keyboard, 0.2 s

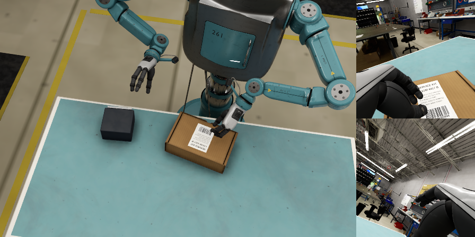R -79 1173 849, -18 57 -80, -37 -79 -48, 96, tips 15 -12 123, 22 105 124, 4 106 126. L 206 1237 726, -49 87 11, 22 0 98, 13, tips 15 -33 124, 21 -60 125, 4 -61 126. Base. Camera 1365, 4 85 52, 100 -5 0

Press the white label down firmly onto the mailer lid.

L> d35 r17 s26 z12 thumb 0 8 0 index 0 -9 0 middle -1 -8 0
